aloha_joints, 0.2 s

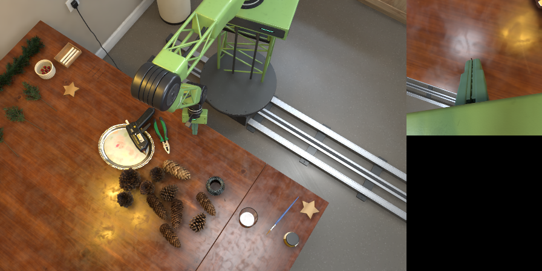R joints 8 72 141 -12 -58 -15, 619 -40 14, 42 11 -90, 26 -96 0, 0. Torso joints 856. Base. Camera 1195 262 1722, -32 -14 -94, -35 94 -3
[0.146, 1.260, 2.454, -0.207, -1.005, -0.262, 0.00, 0.856, 0.000, 0.000, 0.000]

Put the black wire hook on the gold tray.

[0.139, 1.192, 2.495, -0.185, -0.984, -0.225, 0.00, 0.856, 0.000, 0.000, 0.000]
